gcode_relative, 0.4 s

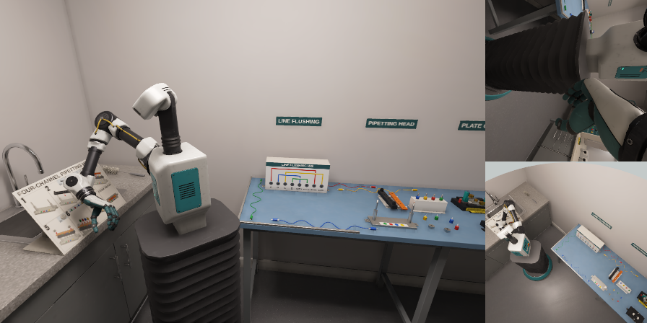R 264 -155 160, 19 60 -78, -95 32 2, 43, tips 15 18 125, 21 76 125, 4 75 125, -13 76 122, -27 78 109. Base. Camera 222 843 746, -49 -80 -34, -86 52 0

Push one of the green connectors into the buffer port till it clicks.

G91 G1 X-24.9 Y9.0 Z-20.2 A-3.8 B13.2 C-12.4 S43.3
